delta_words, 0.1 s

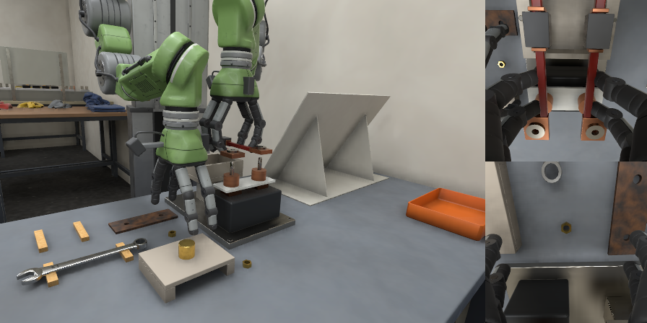R -100 222 500, 0 100 0, -63 0 77, 126, tips 18 -75 147, 18 73 147, -18 73 147, -18 -73 147. L -15 118 588, 0 100 0, 78 0 63, 52, tips 18 34 147, 18 -34 146, -18 -34 146, -18 34 146. Base. Camera 271, 1 25 97, 100 -5 0

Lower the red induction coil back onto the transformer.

R right 0t500506500i500497500m500497500r500502500 L right 0 tipaway 0 close 15t500481496i500530490m500529491r500470490 B500500500
